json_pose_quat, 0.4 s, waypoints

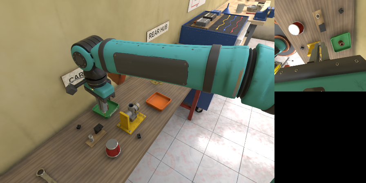R 497 447 145, 0 0 -100, 82 57 0, 8. Camera 72 421 563, 74 -19 -64, -26 -97 -1
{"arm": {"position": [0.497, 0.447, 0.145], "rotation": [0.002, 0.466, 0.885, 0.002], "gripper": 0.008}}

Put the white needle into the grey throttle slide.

{"arm": {"position": [0.515, 0.351, 0.195], "rotation": [-0.001, 0.466, 0.885, 0.001], "gripper": 0.005}}
